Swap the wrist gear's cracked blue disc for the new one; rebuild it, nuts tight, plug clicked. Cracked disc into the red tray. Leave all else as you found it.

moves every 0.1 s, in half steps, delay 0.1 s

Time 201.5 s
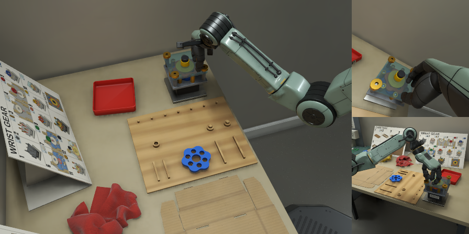C551 R516706477500600500491500600032t526530649i531582650m508582650r487548580e591679403

R528500508t494499500
R522500518t495502500
R513500525t497504499
R504500528t499506499
R492498528t501507499
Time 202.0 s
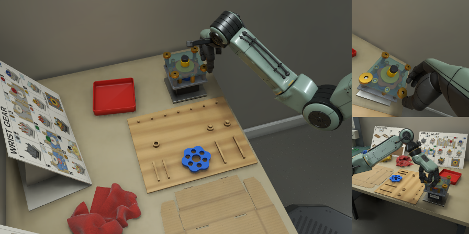C551 R523706479500600500491500600039t517524649i531582650m508582650r487548580e595680403

R481498523t503507499
R473500514t505507499
R475500506t507506500
Rt509502501
Rt508499501
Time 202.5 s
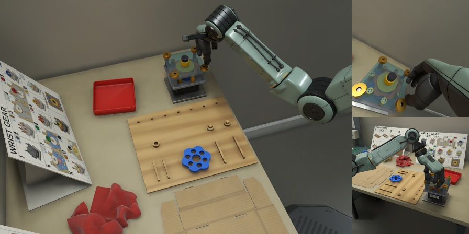C551 R519706485500600500491500600028t515534647i531582650m508582650r487548580e591678407

R498502496t507497501
Rt505495501
Rt504494501
Rt502493501
R498502496t501492502
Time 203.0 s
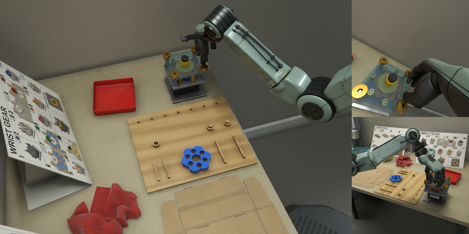C551 R519706485500600500491500600027t522536648i531582650m508582650r487548580e591677407

Rt501491502
Rt500491502
R497502493t500490501
R490504486t499490501
R483504478t499489501
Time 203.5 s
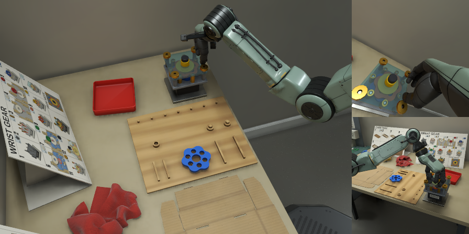C551 R518706485500600500491500600028t521535648i531582650m508582650r487548580e591677407

R485504472t499487502
R490504468t499485502
R501504465t498482503
R513504468t495481503
R523504479t492486501
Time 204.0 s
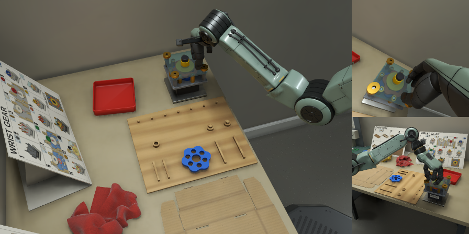C551 R515706479500600500491500600035t525528649i531582650m508582650r487548580e590678405

R525502490t493495500
R522500502t498506499
R520502510t501511499
R515502514t502511499
R508498521t502511498
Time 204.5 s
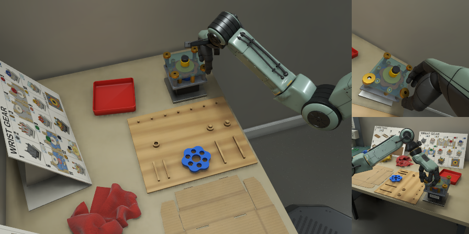C551 R521706478500600500491500600040t518522650i531582650m508582650r487548580e594680403

R499498525t502512498
R489498526t503513498
R478498520t506513498
R472498511t509511499
R471498498t509506500
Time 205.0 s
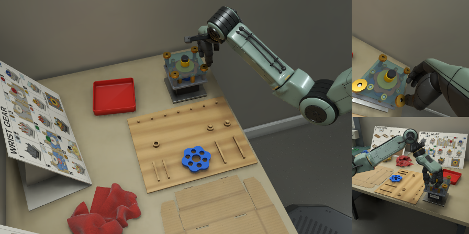C551 R521706484500600500491500600028t514535647i531582650m508582650r487548580e593679406

R472498488t509500501
R479502480t505495501
R489502477t503492502
R501502475t501489502
R510502476t498487503
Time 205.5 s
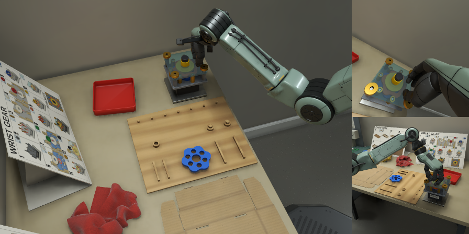C551 R515706480500600500491500600021t526541646i531582650m508582650r487548580e590677405

R517502480t494486503
R525502487t493486503
R529502499t492490501
R527500510t491496500
R519502519t491501499
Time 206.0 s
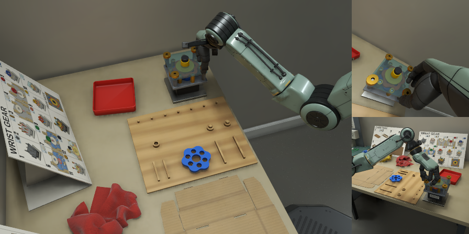C551 R520706477500600500491500600041t525522650i531582650m508582650r487548580e593680403

R510500525t491506499
R499498525t495508499
R489498521t499511499
R482500517t503512499
R478498512t507512499
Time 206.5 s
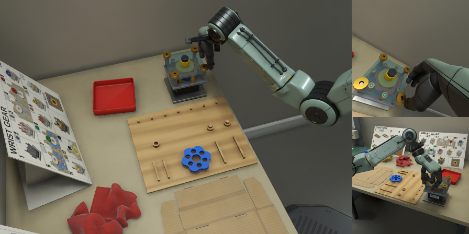C551 R521706483500600500491500600038t509524649i531582650m508582650r487548580e593679405

R481498505t509510499
R487500499t510506500
Rt510501501
Rt510497501
Rt508494501
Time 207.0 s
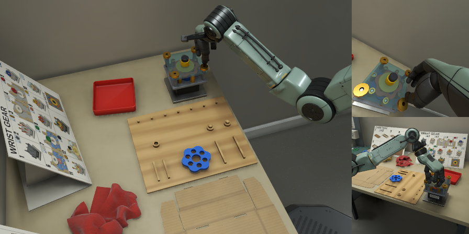C551 R519705484500600500491500600023t517539647i531582650m508582650r487548580e591678406

Rt506492502
Rt504490502
Rt503489502
Rt502488502
Rt500487502
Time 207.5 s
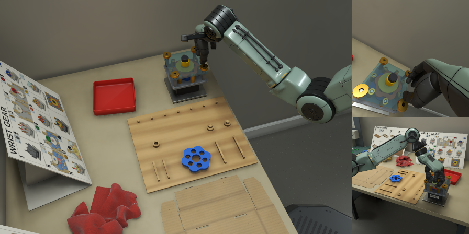C551 R518705484500600500491500600025t523538647i531582650m508582650r487548580e591678407

R499504494t499486502
R498500496t499485503
R498494503t498484503
R499486497t497484502
R501480472t497486501
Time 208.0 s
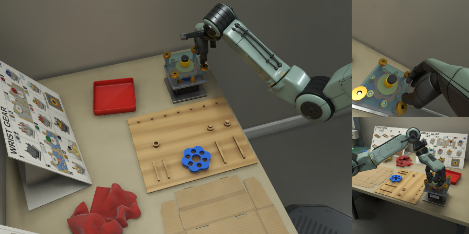C551 R518704486500600500491500600031t523531649i531582650m508582650r487548580e590677407

R504482448t497487501
R506496438t496487501
R505506451t499505499
R500516477t500510499
R500520496t501510499
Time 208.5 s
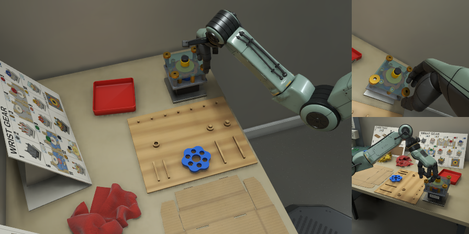C551 R519703474500600501491499600040t519523649i531582650m508582650r487548580e593680402

R500516500
R500510500
hold
R501502498
hold
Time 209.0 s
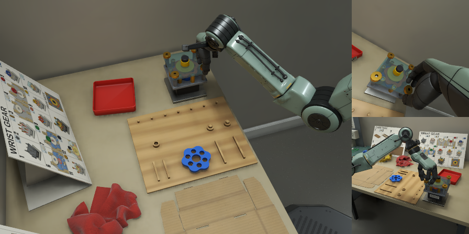C551 R519706474500600500491500600033t520530649i531582650m508582650r487548580e594680401

hold
Rt499502500i500498500m500496499
Rt499504500i500496500m500494499
Rt500504500i500496500m500494500
Rt500505500i500496500m500495500
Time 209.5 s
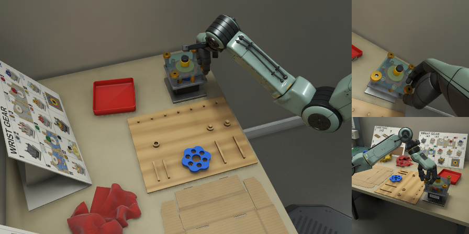C551 R519706474500600500491500600026t519532649i531579650m508577650r487548580e594680401

Rt500504500i500496500m500495500
Rt500499500i500496500m500495500
R499500502500488500500i500496500m500500499
R500500500500458500500t500505499i500499500m500498499
R501500498500436500500t501516496i499496498m500494497r500500497
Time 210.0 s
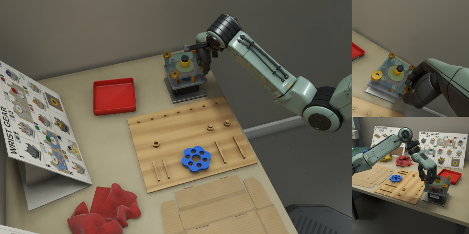C551 R519706474500600500483500598022t519533649i531574650m508574650r487548580e594681401

R500500500500430500500t502525493i499493497m499489496r500500496
R500498500499428502500t502526491i498489496m499487494
R499498502499430502500m499488495r500500497
R499498502501430503500t501524492r500500497
R499498502501430503500r500500497
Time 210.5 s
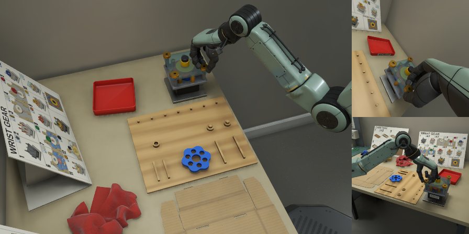C551 R519706474501600500425501566017t520537648i530574649m507573649r487549575e602683403

R499498502499430502500r500501497
R499498502498428499500r500501497
R499498502500426500500
R499498502499422502500r500501497
R499498502497420501500
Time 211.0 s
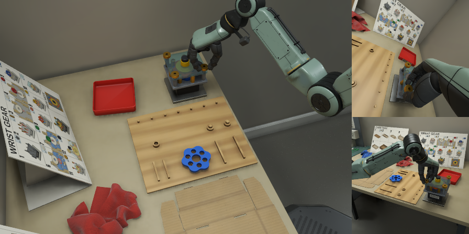C551 R519706474500600501400500503017t520537648i530574649m507572649r487550571e601679413

R499500502498420499500
R500496500498426499500t500524492r500501498
R500492500497444501500
R500490500497464501500
R500492500500484500500
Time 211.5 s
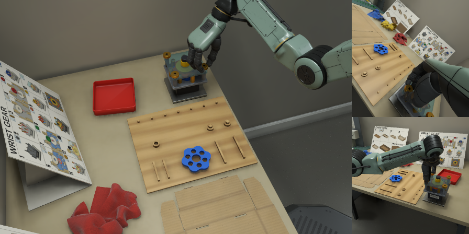C551 R519705474499600500418499442017t520537648i530574649m507573650r487551567e593668428

hold
Rt500519494i499492498m501490496r500501500
R500500500t499516495i499493498m501491496
R500496500
R500486500
